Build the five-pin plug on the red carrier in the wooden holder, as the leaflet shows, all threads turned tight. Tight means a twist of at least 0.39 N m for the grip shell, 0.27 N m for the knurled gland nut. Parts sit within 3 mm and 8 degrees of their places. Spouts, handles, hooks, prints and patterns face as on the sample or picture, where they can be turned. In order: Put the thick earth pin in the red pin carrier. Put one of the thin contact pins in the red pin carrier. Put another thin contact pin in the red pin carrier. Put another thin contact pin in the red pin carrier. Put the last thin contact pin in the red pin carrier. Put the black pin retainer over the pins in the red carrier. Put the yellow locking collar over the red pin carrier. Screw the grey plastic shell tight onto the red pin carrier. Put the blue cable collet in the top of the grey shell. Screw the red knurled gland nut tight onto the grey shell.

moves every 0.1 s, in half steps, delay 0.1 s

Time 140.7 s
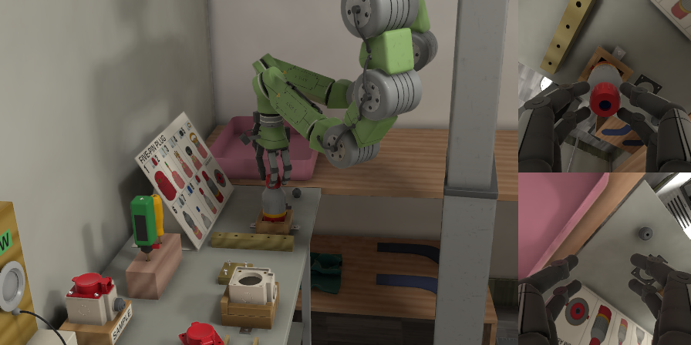C522 R502666711500600500556500417063t519461647i518540646m482539647r482460647e570613674 L503662648500600500435500576035t518526646i518474647m482474646r482525646e546617586

L502500499501390502500
L502500499501390502500
L502498499502390499500
L501498497502390499500
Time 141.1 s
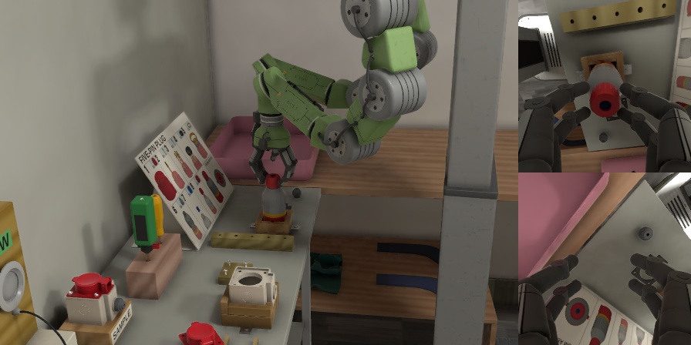C522 R502666711500600500556500417063t519461647i518540646m482539647r482460647e570613674 L503662648499600500400499505035t518526646i518474647m482474646r482525646e547614586

L501498497500390500500
L502498499500390500500
L502500499500390500500
L502500499501388502500
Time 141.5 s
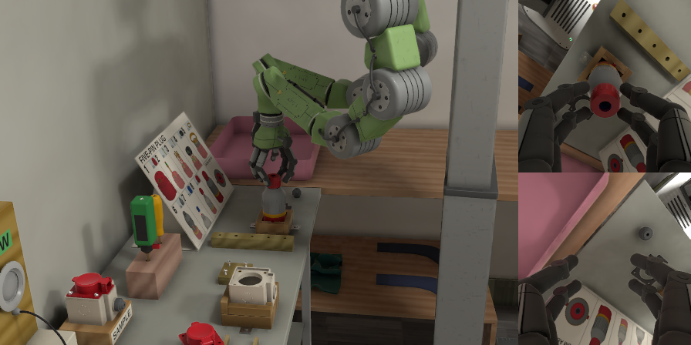C522 R502666711500600500556500417063t519461647i518540646m482539647r482460647e570613674 L503662648500600500428499431035t518526646i518474647m482474646r482525646e547611585

L501498497501388502500
L502498499500390500500
L502500499502390499500
L502500499502390499500
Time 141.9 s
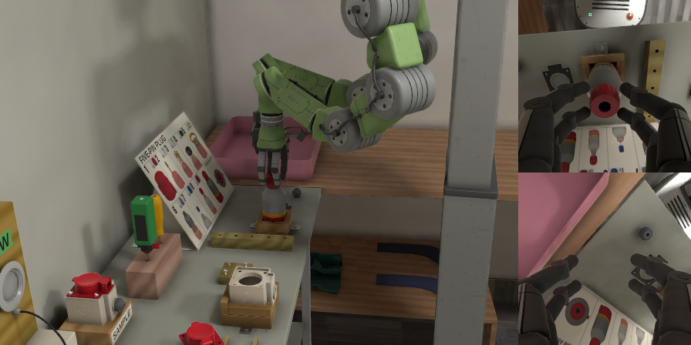C522 R502666711500600500556500417063t519461647i518540646m482539647r482460647e570613674 L503662648500600499492499400035t518526646i518474647m482474646r482525646e547607585

L501498497500390500500
L501498497501390502500
L504498498501390502500
L502498499500390500500
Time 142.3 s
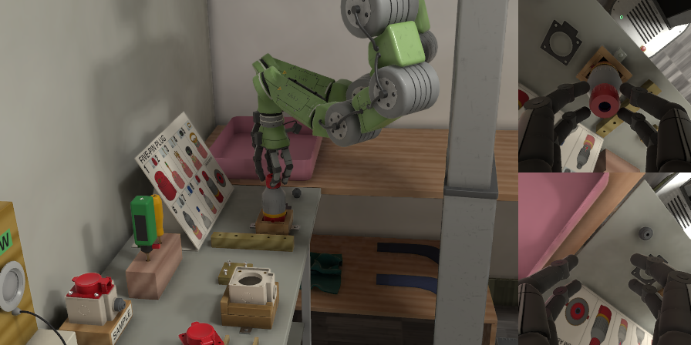C522 R502666711500600500556500417063t519461647i518540646m482539647r482460647e570613674 L503662648499600499574500433035t518526646i518474647m482474646r482525646e547603585

L501500497500388500500
L501500497503388501500
L502498499501390502500
L502498499500390500500
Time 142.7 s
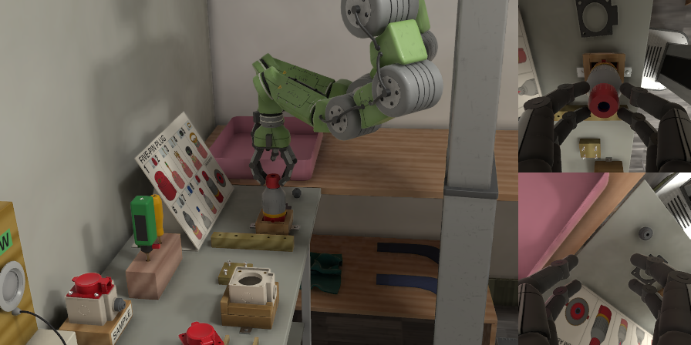C522 R502666711500600500556500417063t519461647i518540646m482539647r482460647e570613674 L504662648500600499600500509035t518526646i518474647m482474646r482525646e547600585

L502498499500390500500
L501500497501390502500
L502498499501390502500
L502498499503400501500
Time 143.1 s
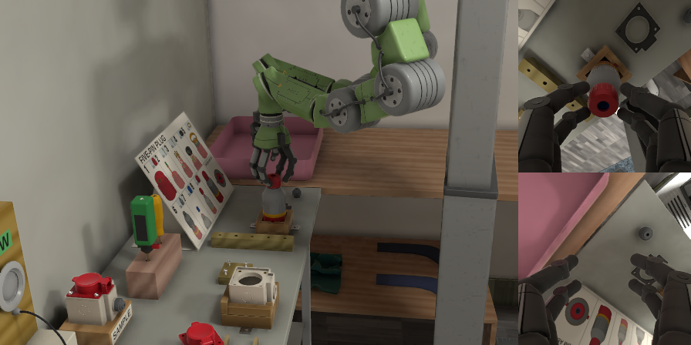C522 R502666711500600500556500417063t519461647i518540646m482539647r482460647e570613674 L503662648500600499570500572035t518526646i518474647m482474646r482525646e547596585

L501498497500438500500
L501500497500478500500
hold
hold
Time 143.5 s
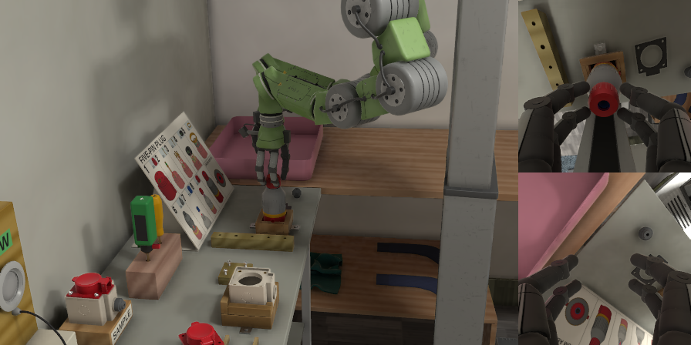C522 R502666711500600500556500417063t519461647i518540646m482539647r482460647e570613674 L503662648500600500538500592035t518526646i518474647m482474646r482525646e547594585

Lt500497500i500503500m500502500r500498500
L502498499500502500500t500492500i500509500m500508500r500492500
L502498499500506500500t500497499i500505499m500504499r500496499
L502498499500510500500t500486495i500521492m500521493r500479493e500508500
L501500497500520500500t500497500i500503500m500502500r500498500
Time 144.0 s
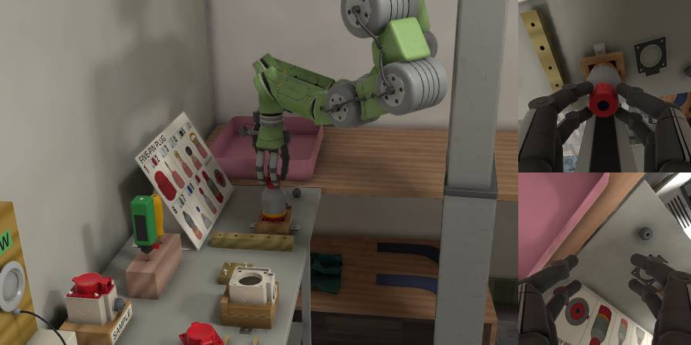C522 R502666711500600500556500417063t519461647i518540646m482539647r482460647e570614674 L503662648500600500541500591024t518520646i518480646m482479646r482520646e547595585

L502500499500532500500t500503501i500498501m500498502r500504502
L502498499500544500500t500491497i500517494m500514496r500485495
L503500497500554500500t500477488i500536480m500533482r500466481
L501502497500558500500t500467481i500546469m500543470r500456470
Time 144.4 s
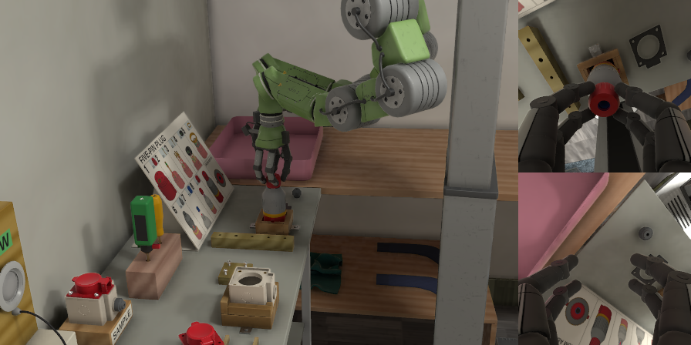C522 R502666711500600500556500417063t519461647i518540646m482539647r482460647e570614675 L503662648500600500563500577018t518518645i518483646m482485645r482516645e547597585

L502500499500558500500t500470482i500543470m500539472r500459471
L502498499500558500500i500542471m500538474
L502498499500558500500t499473484r500460472
L502498499502558499500
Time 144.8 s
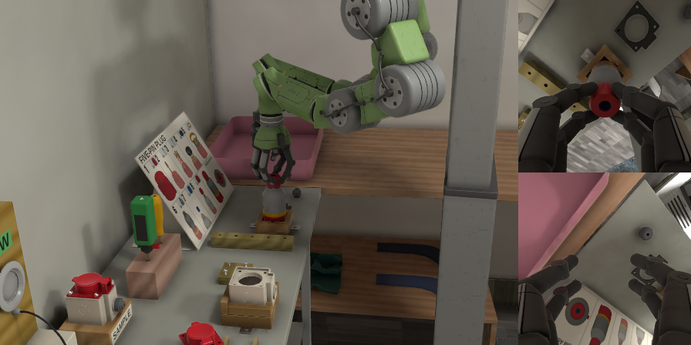C522 R502666711500600500556500417063t519461647i518540646m482539647r482460647e570614675 L503662648500600499590501543014t520514644i518484645m482487644r482514644e547598585

L503498501502558499500
L503498501500558500500
L502498499500558500500
L504500498502558499500
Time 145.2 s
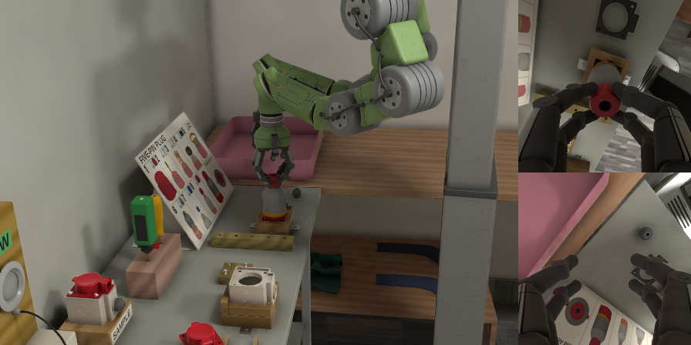C522 R502666711500600500556500417063t519461647i518540646m482539647r482460647e570614674 L503662648499600499600501502014t520514644i518484645m482488644r482514644e547599585

L504498498502558499500
L504498498500558500500
L502500499499560498500
L502500499501560497500
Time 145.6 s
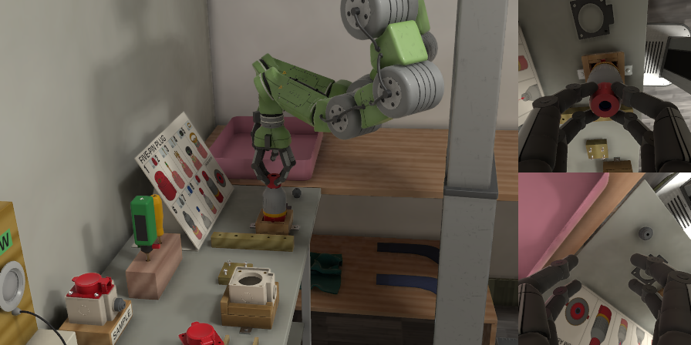C522 R502666711500600500556500417063t519461647i518540646m482539647r482460647e570614674 L503662648499600499589500454014t520514644i518484645m482488644r482514644e548601585

L504500498501558497500
L504500498500558500500
L504500498500558500500
L504500498499558498500
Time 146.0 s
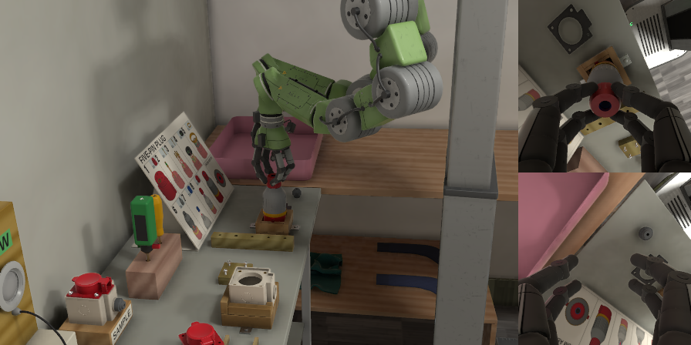C522 R502666711500600500556500417063t519461647i518540646m482539647r482460647e570614674 L503662648499600500561501421014t520514644i518484645m482488644r482514644e548602585

L504500498499558498500
L504500498499558498500
L503500497499558498500
L503500497499558498500t498473485i501543471m501538474r501460472
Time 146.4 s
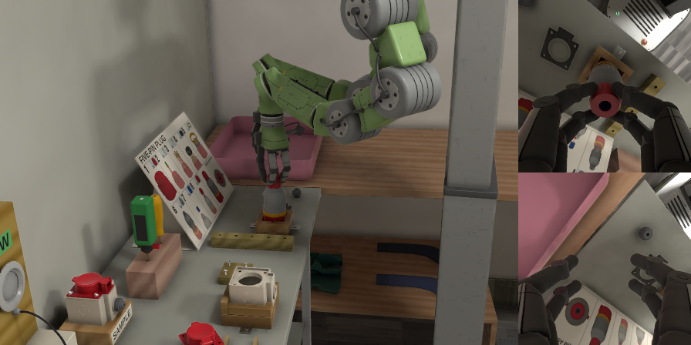C522 R502666711500600500556500417063t519461647i518540646m482539647r482460647e570614674 L503662648499600500528500404014t520514644i518484645m482488644r482514644e548604585

L503500497499558498500i501543471m501538474r501460472
L503500497499558498500i501542471m501538474r501460472
L503500497499558498500i501542471m501538474r501460472
L503500497497558499500i501543471m501537474r501460472
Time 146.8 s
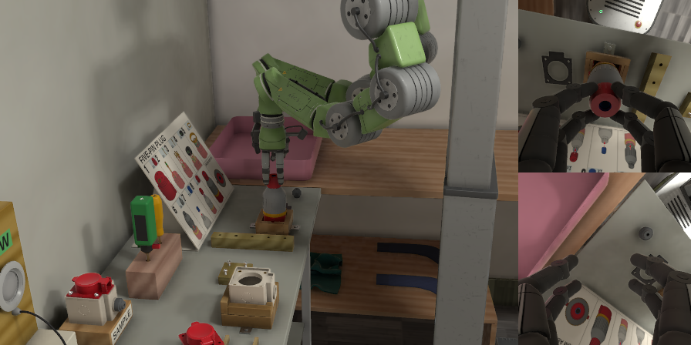C522 R502666711500600500556500417063t519461647i518540646m482539647r482460647e570614674 L503662648499600500485500401014t520514644i518484645m482488644r482514644e548605585

L503500497497558499500i501543471m502538474r501460472
L503500497499558498500i502543471m502537474r502460472
L503500497499558498500i502543471m502537474r502460472
L503500497498558501500i502542471m502537474r502460472
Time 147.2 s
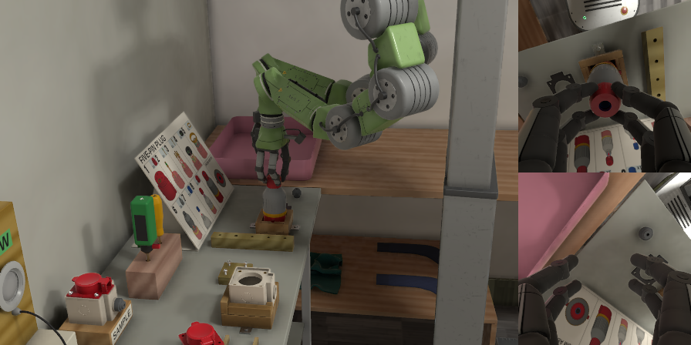C522 R502666711500600500556500417063t519461647i518540646m482539647r482460647e570614674 L503662648499600500445500416014t520515644i518484645m482488644r482514644e548607585

L503500497498560501500i502543471m502537474r502460472
L503500497497560499500i502542471m502537474r502460472
L501500497499558498500i502542471m502537474r502460472
L501500497500558500500i502543470m502537474r502460472
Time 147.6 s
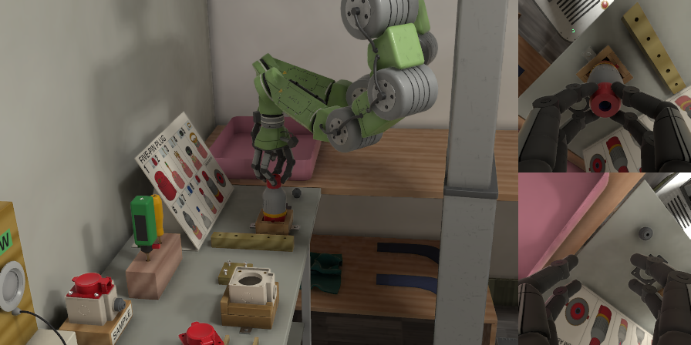C522 R502666711500600500556500417063t519461647i518540646m482539647r482460647e570614674 L504662648499600500415499448014t520515644i518484645m482488644r482514644e547608585

L501500497498558501500i502543471m502537474r502460472
L503500497498558501500t497473485i502542471m502537474r502460472
L501500497498558501500i502542471m502537474r502460472
L501500497498558501500i502542471m502537474r502460472
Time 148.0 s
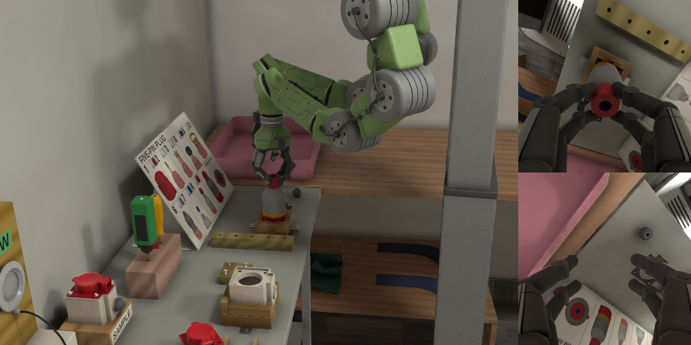C522 R502666711500600500556500417063t519461647i518540646m482539647r482460647e570614674 L504662648499600500400499494014t519515644i518484645m482488644r482514644e547610585

L501500497498558501500i502543470m502537474r502460472
L501500497500558500500i502543470m502537474r502460472
L501500497500558500500i502543470m502537474r502460472
L501500497498558501500i502543470m502537474r502460472
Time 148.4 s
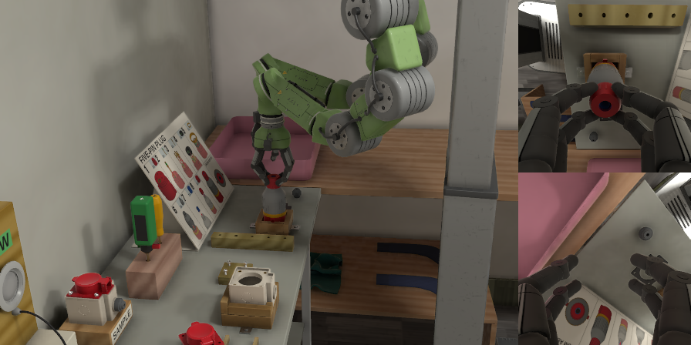C522 R502666711500600500556500417063t519461647i518540646m482539647r482460647e570614675 L503662648500600501407500536014t519515644i518484645m482488644r482514644e547611585

L502500499498558501500i502543470m502537474r502460472
L502500499499558503500i502543470m502537474r502460472
L501500497501558502500i502543470m502537474r502460472
L501500497500558500500i502543470m502537474r502460472
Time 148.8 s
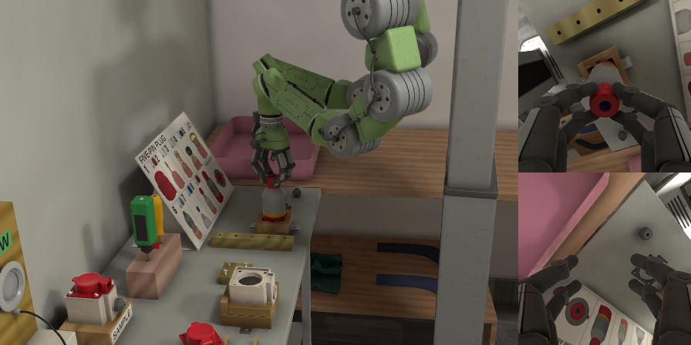C522 R502666711500600500556500417063t519461647i518540646m482539647r482460647e570614675 L504662648500600500431500572014t519515644i518484645m482488644r482514644e547612585

L502500499498558501500i502543470m503537474r502460471
L502500499499558503500i502543470m503537474r503460471
L502500499501558502500i503543470m503537474r503460472
L502500499501560502500i503543470m503537474r503460471
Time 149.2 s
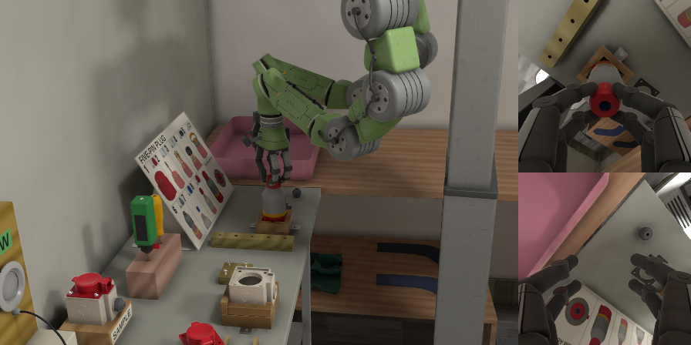C522 R502666711500600500556500417063t519461647i518540646m482539647r482460647e570614675 L504662648500600500462500592014t519515644i518484645m482488644r482514644e547613586

L502500499501556502500i503543470m503537474r503460471
L500500500500544500500i503543470m503537474r503460472
L502498499500480500500t498472484i500543471
L502498499
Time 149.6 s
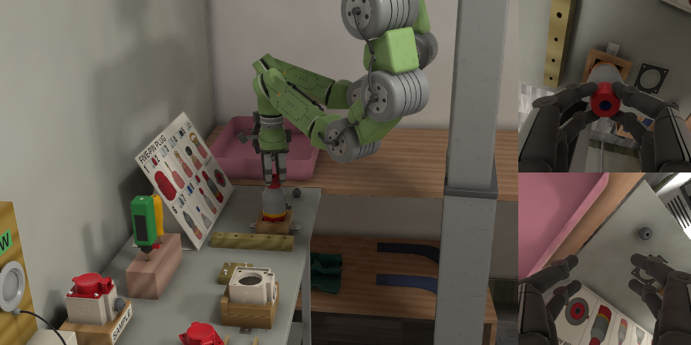C522 R503666711500600500556500417063t519461647i518540646m482539647r482460647e570614675 L504662648501600500491501600014t520514644i518484645m482489644r482513644e547614586

hold
hold
L502498499501500502500
L500498500501506502500
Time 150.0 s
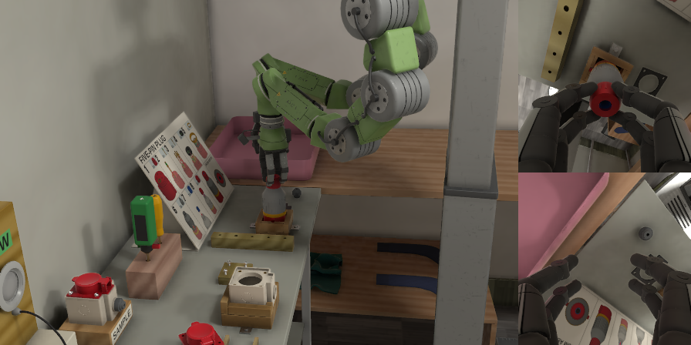C522 R502666711500600500556500417063t519461647i518540646m482539647r482460647e570614675 L504662648501600500479500598014t520515644i518484645m482489644r482512644e547614586

L500498500501516502500
L501498497501518502500
L501498497
L499498498500504500500
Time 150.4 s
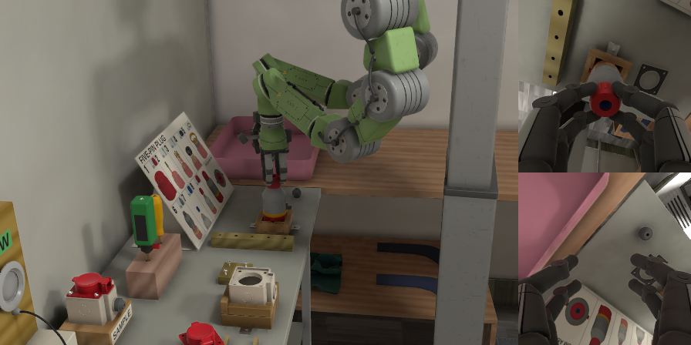C522 R502666711500600500556500417063t519461647i518540646m482539647r482460647e570614675 L504662648501600500487500599014t521514644i518484645m482489643r482512644e547614586

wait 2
Lt498476486i500539475m500533478r500465477
Lt499489494i500523489m500516491r500481490
Lt499505501i500499500m500494501r500504501
Lt499511503i500491502m500485503r500513503
Lt498512503i500489502m500483503r500514502
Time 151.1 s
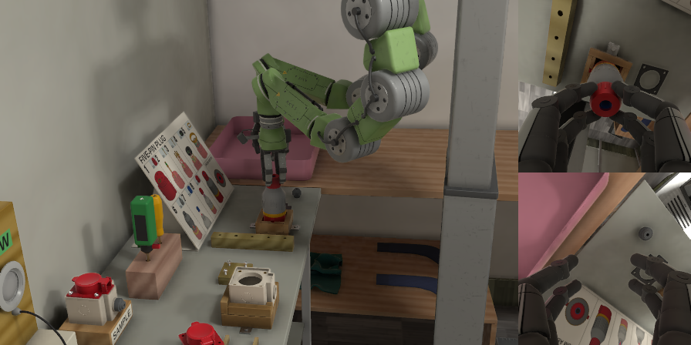C522 R502666711500600500556500417063t519461647i518540646m482539647r482460647e570614675 L504662648501600500488500599018t521517644i518483645m482487644r482515645e547614586

Lt498511503i500490502m500484503r500513502
Lt498503501i500495501m500493501r500505501
L504500498t499499500i500499500m500499500r500500501
L504488498i500501500m500503500r500498500
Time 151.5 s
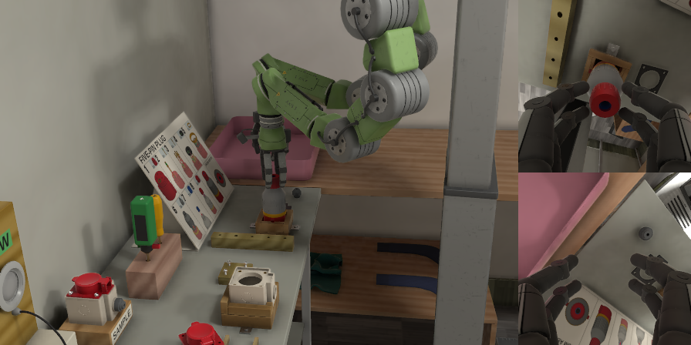C522 R502666711500600500556500417063t519461647i518540646m482539647r482460647e570614675 L503662648501600500488500599039t519528647i518473647m482472647r482528647e547614586

L501466497
L500446496501498502500
L501438488500496500500
L502448475500492500500
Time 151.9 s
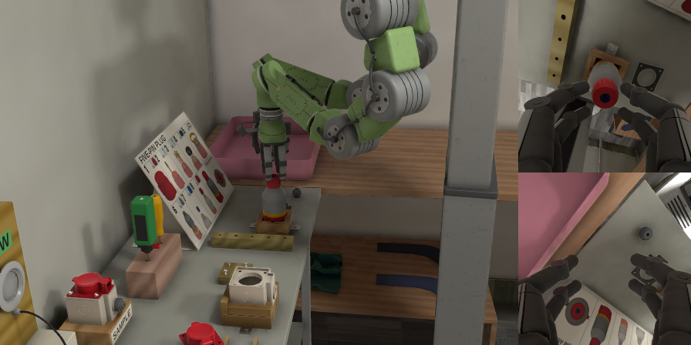C522 R502666711500600500556500417063t519461647i518540646m482539647r482460647e570614675 L504652647500600500487500599036t518526647i518474647m482474647r482526647e546610586

L501468458500486500500
L498486437500478500500
L497498420500472500500
L498504411498470501500
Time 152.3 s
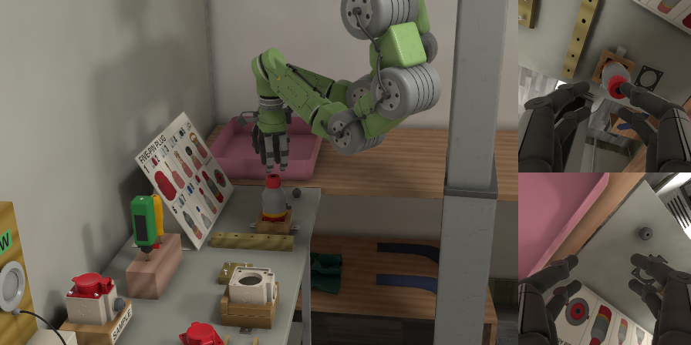C522 R502666711500600500556500417063t519461647i518540646m482539647r482460647e570614675 L503648637500600501475499597036t518526647i518474647m482475647r482526647e551608578

L498506411498468501500
L496506423498472501500
L498506442498480501500
L500504465498488501500
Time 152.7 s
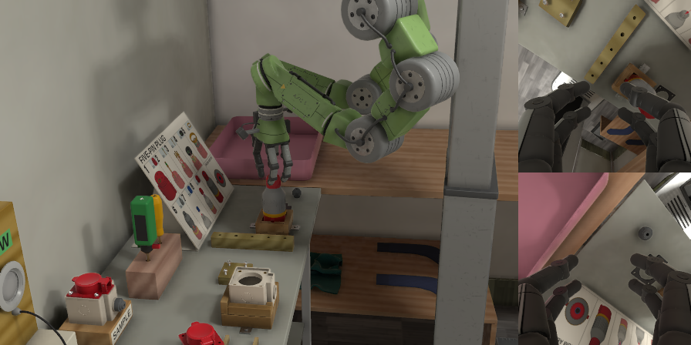C522 R502666711500600500556500417063t519461647i518540646m482539647r482460647e570614675 L502649620499600501455499589036t518526647i518474647m482475647r482526647e558609570

hold
L501500497
L502498499500500500500
hold
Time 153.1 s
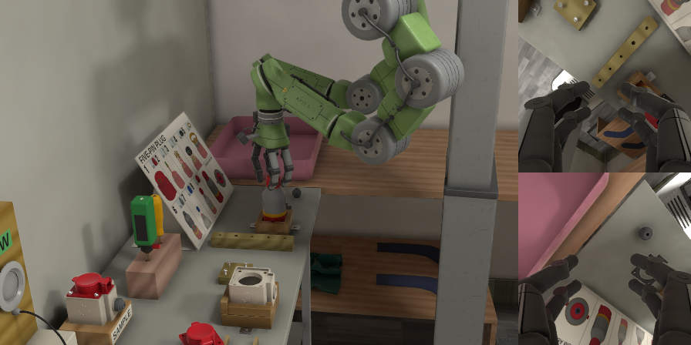C522 R502666711500600500556500417063t519461647i518540646m482539647r482460647e569614675 L502650617499600500452499588036t518526647i518474647m482475647r482526647e559609569

hold
hold
hold
hold
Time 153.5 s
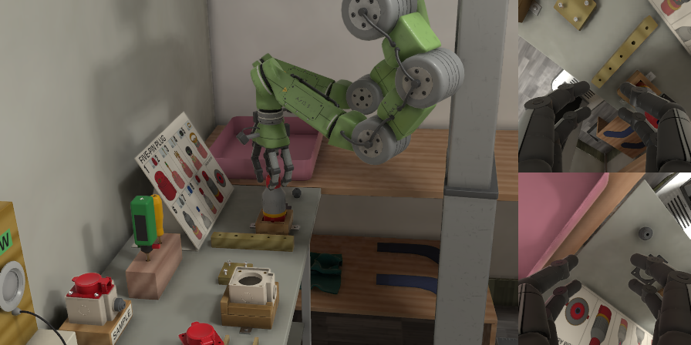C522 R502666711500600500556500417063t519461647i518540646m482539647r482460647e570614675 L502650617499600500452499588036t518526647i518474647m482475647r482526647e559609569

hold
hold
hold
hold
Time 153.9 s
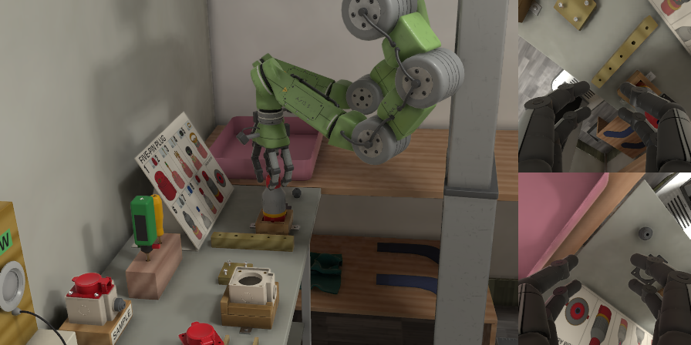C522 R502666711500600500556500417063t519461647i518540646m482539647r482460647e570614675 L502650617499600500452499588036t518526647i518474647m482475647r482526647e559609569

done
